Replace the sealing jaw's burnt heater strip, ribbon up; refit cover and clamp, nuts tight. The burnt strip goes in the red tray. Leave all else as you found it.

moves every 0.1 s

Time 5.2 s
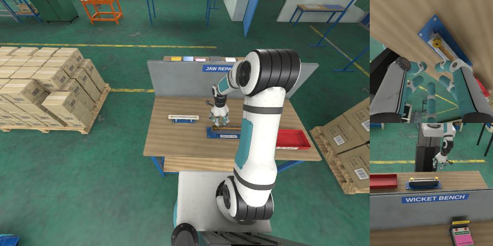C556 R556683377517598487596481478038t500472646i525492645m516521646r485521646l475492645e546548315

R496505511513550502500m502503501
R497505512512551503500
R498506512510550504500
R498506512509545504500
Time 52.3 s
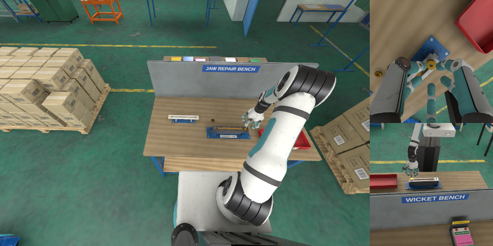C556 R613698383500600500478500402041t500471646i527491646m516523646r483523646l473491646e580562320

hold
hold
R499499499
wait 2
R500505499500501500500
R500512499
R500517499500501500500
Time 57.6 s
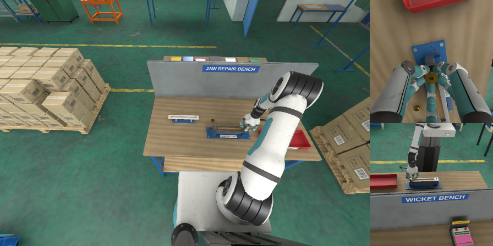C556 R613712383500600500412500452022t500481645i518494646m511515645r488516646l482494646e582570325

R500498499500457500500
R500498499500477500500
hold
hold
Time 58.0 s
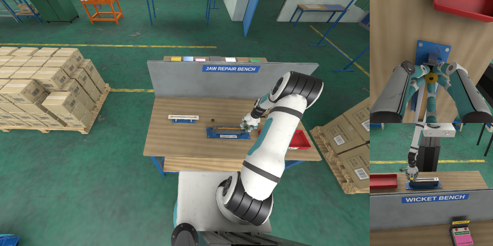C556 R613712383500600500430500428022t500481645i518494646m511515645r488516646l482494646e582570325

Rm486478483
hold
hold
R500497499
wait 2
Rt500511494i484506491m492487492r510486491l516506490
R500497499500501500500t500501499i498501499m499499499r501499499l502501499
R500497499500503500500t500499500i501500500m500501500r500501500l499500500
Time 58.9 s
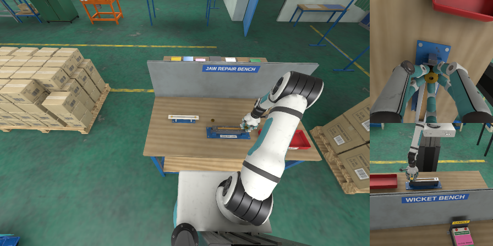C556 R613711383500600500429500429025t500480646i519493647m512516646r487517647l481494647e582570325

R500498499500508500500
R500498499500525500500t500499499i500500499m500500499r500500499
R500498499500543500500t500499500i500500499m500500499l500499499
R500499499500552500500t500497500i503500499m502502499r498501499l498498499
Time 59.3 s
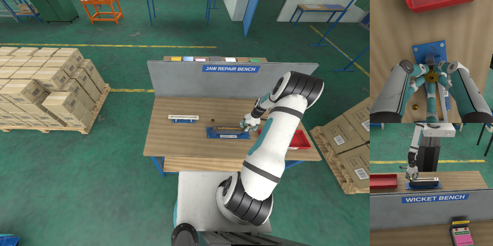C556 R613711383500600500406500466028t500478645i520493646m513518646r487518646l479494647e582570325

R500499499500554500500
R499500499500554500500t500499500
R499499499500554500500m500501500
R499499499500555500500t500499501i502499501m501501501r499501501l498499501
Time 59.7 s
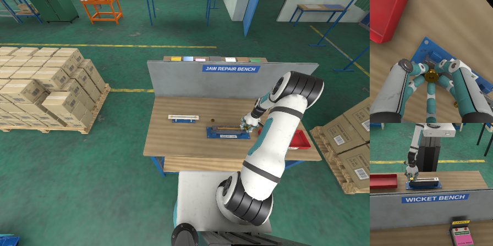C556 R613711383500600500410500544031t500477645i523492646m514519645r485519646l477492646e582570325

R500499499500555500500t500498501m501502501
R500499499500554500500r499501501
R500499499500554500500r500501500l499500500
R500499499500554500500t500499500
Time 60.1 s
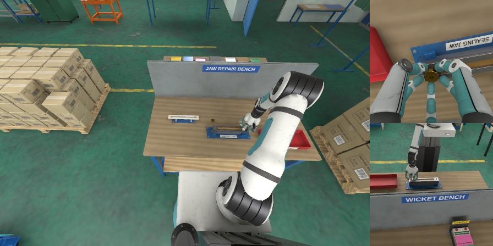C556 R613711383500600500469500595035t500475646i524492646m515521646r485520647l476492647e582570325

R499499499500554500500
R499499499500554500500
R500499499500554500500
R500499499500554500500
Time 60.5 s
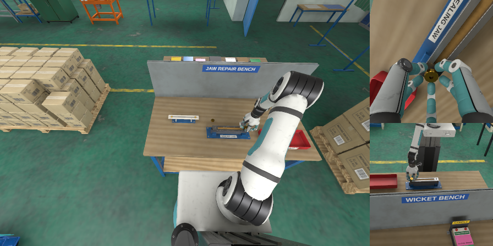C556 R613711383500600500546500589035t500474646i524492646m515521646r485521646l476492647e582570325

R500499499500554500500
R500499499500554500500
R500499499500554500500
R500499499500555500500
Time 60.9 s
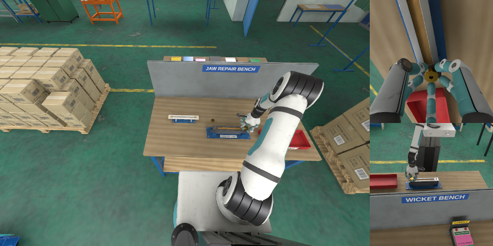C556 R613711383500600500595500530035t500474646i524492646m515521646r485521646l476492647e582570325

R500499499500555500500
R500499499500554500500
R499499499501554500500
R499499499501554500500
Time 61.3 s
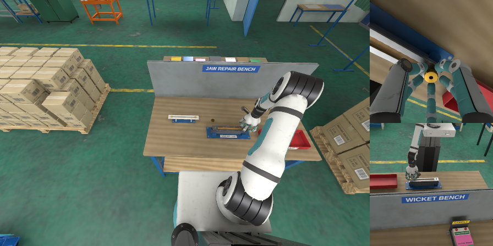C556 R613711383500600500588500452035t500474646i524492646m515521646r485521646l476492647e582570325

R500499499500554500500
R500499499499554500500
R500499499500554500500
R500499499500554500500
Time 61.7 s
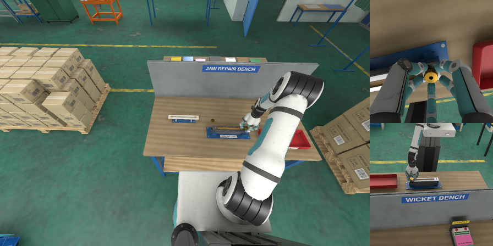C556 R613711383500600500528500404035t500474646i524492646m515521646r485521646l476492647e582570325

R500499499500554500500
R499499499500544500500
R499499499500524499500
hold
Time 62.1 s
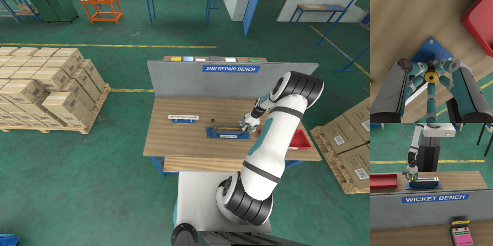C556 R613711383500600500477500403035t500474646i524492646m515521646r485521646l476492647e582570325

hold
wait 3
R500500499
hold
hold
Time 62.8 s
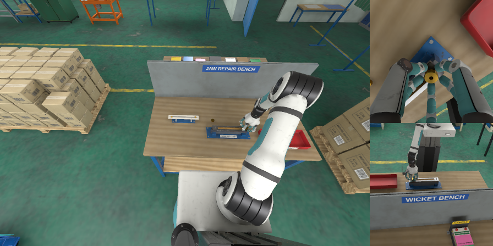C556 R613711383500600500477500403035t500474646i524492646m515521646r485521646l476492647e582570325

hold
R499499499500499500500t500502500i497501500m499498500r502498500l503501500
R499499499500498500500t500504500i496502500m498497500r503496500l505502500
R500499499500498500500t500504500i496502500m498497500
R500499499500497500500t500504500i495502500m498497500r503496500l505502500
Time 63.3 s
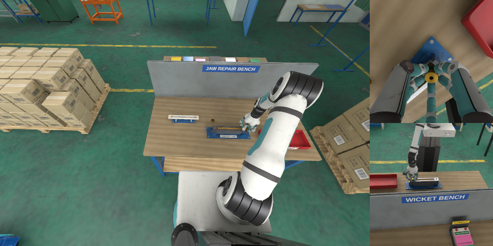C556 R613711383500600500480500402028t500478646i521493647m513518646r487518647l479493647e582570325

R500499499500492500500t500504500i495502500m498497500r503496500l501500500
R500499499500484500500t500504501i499500500m497497501r500500499
R500500499500469500500t500502499i494501497m498497498r503496497l506502497
R500500499500455500500t500508495i486504492m493490493r509489492l515506492
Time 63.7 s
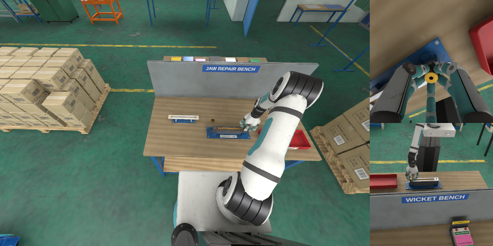C556 R613711383500600500514500401025t500480647i520494647m511517647r487517646l480493647e582570325

R499499499500448501500t500513491i479506487m489484488r515482487l522508487
R499499499500447501500t500515491i477506486m488483488r516482487l523508486
R500498499501447500500t500514492
R500498498501447500500
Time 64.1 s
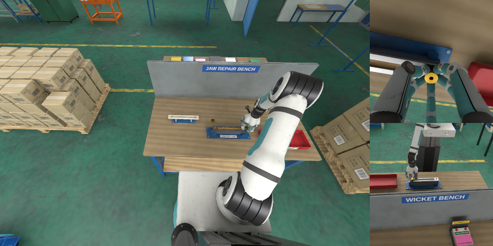C556 R613711383500600500579500439022t500481645i519494646m511515646r488515646l481494646e582570325

R500498499500446500500
R500498499500446500500
R500498499500447500500
R500498499500447500500
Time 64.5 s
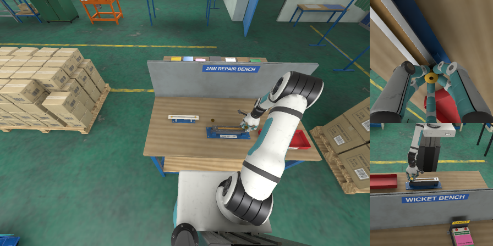C556 R613711383500600500599500512022t500481646i519494646m511515646r488515646l481494646e582570325

R500498499500446500500
R500498499500446500500
R500498499500447500500
R500498499500447500500
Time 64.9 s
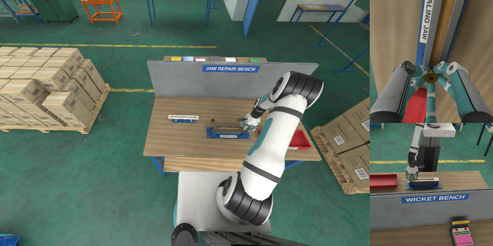C556 R613711383500600500561500579022t500481645i519494646m511515646r488515646l481494646e582570325

R500498499500446500500
R500498499500446500500r515484487l522506487
R500498499500447500500
R500498499500447500500
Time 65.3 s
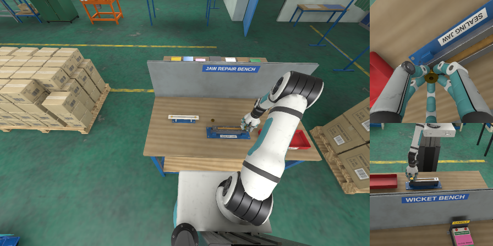C556 R613711383500600500488500599022t500481645i519494646m511515646r488516646l481494646e582570325

R500498499500446500500
R500498499500446500500
R500498499500447500500
R500498499500447500500
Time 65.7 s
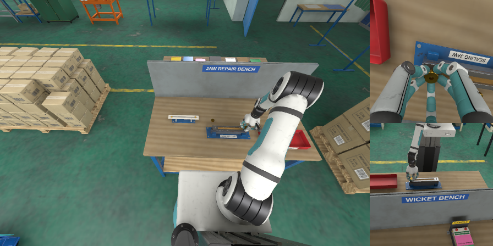C556 R613711383500600500421500562022t500481645i519494646m511515646r488516646l481494646e582570325

R500498499500446500500
R500498499500446500500
R500498499500446500500
R500498499500447500500
